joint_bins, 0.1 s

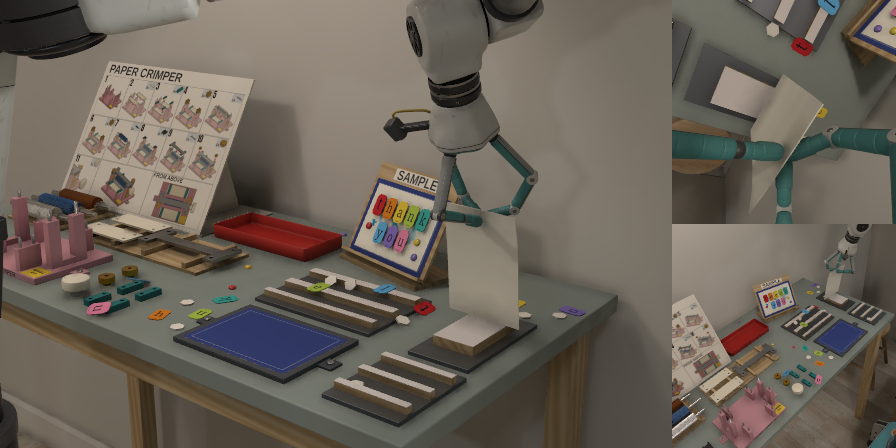R joints 106 44 -122 94 -97 55 -127, 628 -202 144, 36 1 -93, 93 0 36, 0, tips 0 -6 167, 5 4 168, -6 4 167. Torso joints 452. Base. Camera -344 -830 510, 71 64 -29, 67 -74 0

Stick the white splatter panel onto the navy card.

130 125 128 132 131 134 155 0 128 128 128 128 128 128 128 128 128 128 128 128 128
